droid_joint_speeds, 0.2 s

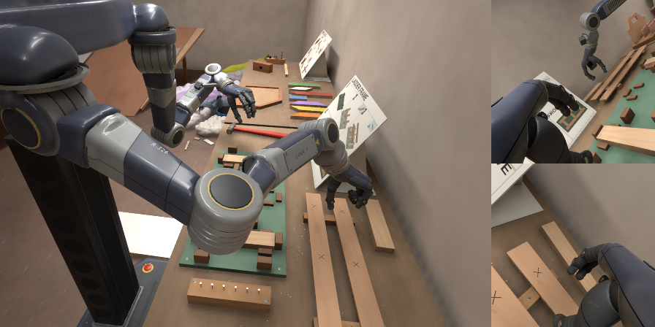R joints 14 74 -85 69 46 -62 42, 619 -2 93, 1 -7 -100, 95 32 -1, 57, tips 15 11 124, 24 82 125, 6 83 126, -10 40 66, -22 39 59. L joints 99 20 -33 98 95 -112 -69, 324 363 152, 42 -43 -80, -56 57 -60, 57, tips 15 -11 124, 24 -83 126, 6 -83 126, -10 -40 66, -22 -39 59. Torso joints 551. Base. Camera 408 -583 573, -7 83 -55, 99 10 3

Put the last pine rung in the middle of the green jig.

[-0.67, 0.09, 0.15, -1.01, -0.14, -0.10, 0.43, 0.40, 0.000, 0.000, 0.000, 0.000, 0.000, 0.000, 0.000, 0.000, 0.000, 0.000, 0.000, 0.000, 0.000, 0.000, 0.000, 0.01, -0.01, 0.00, 0.01, -0.01, 0.00, 0.00, 0.40, 0.000, 0.000, 0.000, 0.000, 0.000, 0.000, 0.000, 0.000, 0.000, 0.000, 0.000, 0.000, 0.000, 0.000, 0.000, 0.001, 0.000, 0.000, 0.00]
